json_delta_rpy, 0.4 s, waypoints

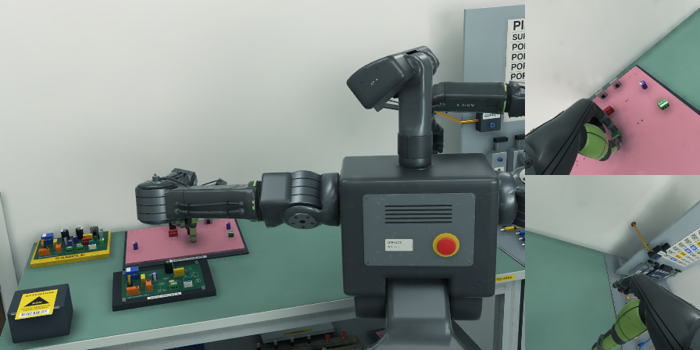R 459 -38 1053, 0 0 -100, 97 -26 0, 96, tips 15 -12 123, 21 106 124, 4 106 125, -13 107 122, -28 104 102. L 455 587 850, 0 -1 -100, -95 -32 0, 2, tips 15 -34 124, 16 -57 126, 7 -44 74, -9 -40 66, -21 -40 60. Base. Camera -1204 83 1559, 94 17 -30, 15 -99 -7

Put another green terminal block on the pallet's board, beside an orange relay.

{"right": {"position": {"x": -0.2, "y": 0.0, "z": 0.1}}, "left": {"position": {"x": 0.2, "y": 0.8, "z": 6.9}, "grip": 0.00, "thumb": {"thumb_x": 0.0, "thumb_y": -6.0, "thumb_z": -1.1}, "index": {"index_x": 1.0, "index_y": 4.5, "index_z": -1.5}, "middle": {"middle_x": 0.0, "middle_y": -0.1, "middle_z": -5.2}, "ring": {"ring_x": -0.5, "ring_y": -0.2, "ring_z": -3.8}, "little": {"little_x": 0.0, "little_y": 0.0, "little_z": -3.4}}}
